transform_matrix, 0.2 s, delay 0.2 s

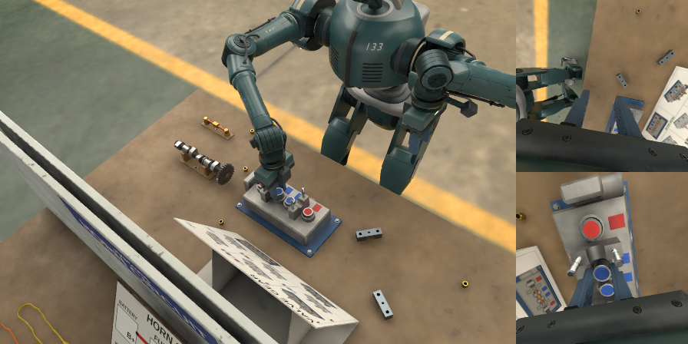R 516 19 100, 0 0 -100, -100 0 0, 26. L 330 319 315, 1 -1 -100, 100 0 1, 40. Base. Camera 1056 628 1141, -41 -51 -76, -66 73 -14
right matrix: 0.002 -1.000 0.003 0.516 -1.000 -0.002 0.004 0.019 -0.004 -0.003 -1.000 0.100; gripper: 0.026
left matrix: 0.002 1.000 0.013 0.330 1.000 -0.002 -0.009 0.319 -0.009 0.013 -1.000 0.315; gripper: 0.040
base: 0.000 0.000 0.000

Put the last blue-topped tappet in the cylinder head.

right matrix: 0.002 -1.000 0.003 0.516 -1.000 -0.002 0.003 0.018 -0.003 -0.003 -1.000 0.089; gripper: 0.001
left matrix: 0.003 1.000 0.013 0.330 1.000 -0.002 -0.009 0.319 -0.009 0.013 -1.000 0.315
